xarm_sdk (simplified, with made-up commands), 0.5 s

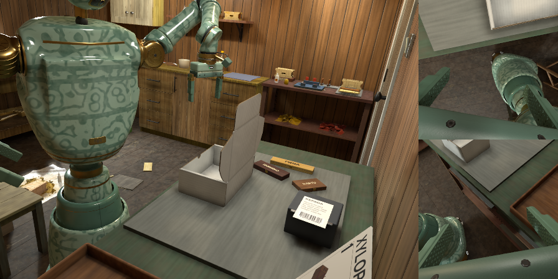R 507 -286 215, 11 75 -65, 99 -13 1, 110. L 315 336 254, 0 0 -100, 0 -100 0, 110. Base. Camera 1168 -341 519, -71 60 -37, 62 78 7
right.set_servo_cartesian([507.3, -285.6, 215.2, 178.9, -49.6, 83.1])
right.set_gripper_position(850)
left.set_servo_cartesian([315.4, 336.1, 253.6, -180.0, 0.1, 0.1])
left.set_gripper_position(850)
base.move(0.0, 0.0, 0.0)

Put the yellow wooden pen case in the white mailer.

right.set_servo_cartesian([507.6, -285.7, 225.0, 178.9, -49.6, 83.1])
left.set_servo_cartesian([315.8, 336.1, 254.2, -180.0, 0.0, 0.1])
